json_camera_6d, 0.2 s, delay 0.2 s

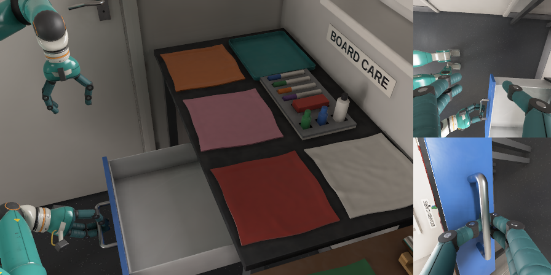R -274 231 1083, 82 18 54, -48 72 49, 0, tips 0 -1 142, 12 3 145, -12 3 145. L -377 -96 1128, 0 74 67, 95 -21 23, 72, tips 0 45 146, 12 -44 147, -12 -44 147. Base. Camera 1622, -1 -73 -68
{"right": {"position": [-0.274, 0.231, 1.083], "rotation": [0.304, 0.666, -0.681, -0.482, 0.724, 0.493], "gripper": 0.000, "thumb": [0.000, -0.001, 0.142], "index": [0.012, 0.003, 0.145], "middle": [-0.012, 0.003, 0.145]}, "left": {"position": [-0.377, -0.096, 1.128], "rotation": [-0.310, -0.642, 0.701, 0.951, -0.208, 0.229], "gripper": 0.072, "thumb": [0.000, 0.045, 0.146], "index": [0.012, -0.044, 0.147], "middle": [-0.012, -0.044, 0.147]}, "base": [0.000, 0.000, 0.000]}

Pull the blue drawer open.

{"right": {"position": [-0.282, 0.233, 1.079], "rotation": [0.304, 0.665, -0.683, -0.482, 0.725, 0.491], "gripper": 0.000, "thumb": [0.000, 0.012, 0.133], "index": [0.012, -0.011, 0.138], "middle": [-0.012, -0.011, 0.138]}, "left": {"position": [-0.377, -0.096, 1.127], "rotation": [-0.310, -0.642, 0.701, 0.951, -0.209, 0.229], "gripper": 0.073, "thumb": [0.000, 0.045, 0.146], "index": [0.012, -0.045, 0.147], "middle": [-0.012, -0.044, 0.147]}, "base": [0.000, 0.000, 0.000]}
